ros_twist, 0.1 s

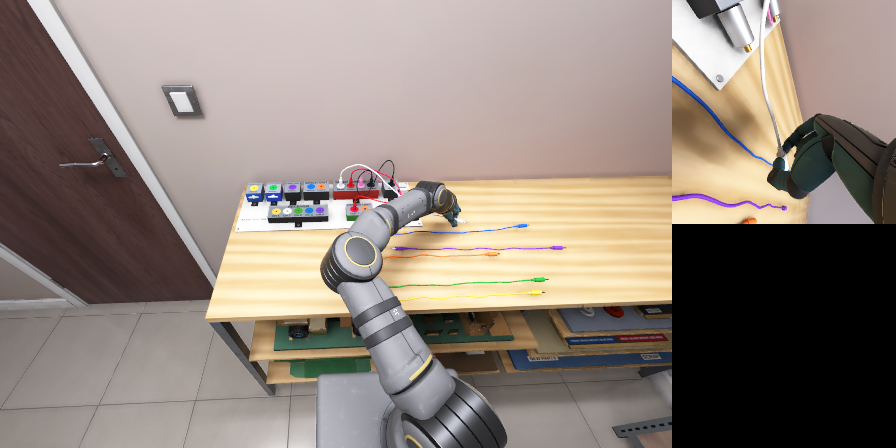R 565 -230 59, -24 -56 -79, 92 -40 0, 2, tips 15 27 90, 16 47 91, 6 37 53. Base. Camera 20 156 645, 68 -3 -73, -4 -100 0

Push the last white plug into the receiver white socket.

twist: {linear: {x: 0.000, y: -0.003, z: 0.149}, angular: {x: 0.00, y: 0.00, z: 0.00}}
gripper: {position: 0.000}
thumb: {thumb_x: 0.000, thumb_y: 0.000, thumb_z: 0.000}
index: {index_x: 0.000, index_y: 0.000, index_z: 0.000}
middle: {middle_x: 0.000, middle_y: 0.000, middle_z: 0.000}
cmd_vel: {linear: {x: 0.000, y: 0.000}, angular: {z: 0.00}}
